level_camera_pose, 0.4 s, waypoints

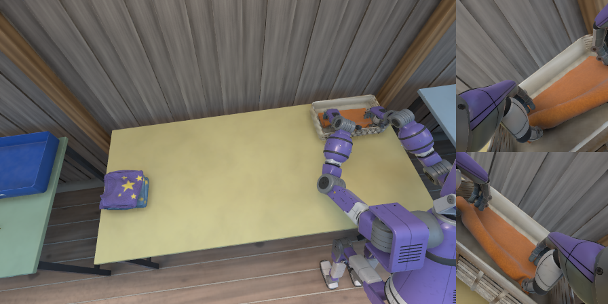R 711 1126 803, -2 99 12, -20 -12 97, 37, tips 15 20 124, 21 73 125, 4 72 125, -13 72 122. L 503 1126 809, -1 97 23, 3 23 -97, 39, tips 15 -19 125, 21 -73 125, 4 -73 125, -12 -69 122. Base. Camera 1943, -5 87 49, 100 6 0
R678782451498599512480488597037t500500500i500500500m500500500r500500500 L626781452499597523503523403039t500500500i500500500m500500500r500500500 B500500500

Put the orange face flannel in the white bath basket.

R678781451498599512480488597035t500502500i500499500m500501500 L626781452499598522503522402036t500498500m500501500r499496500
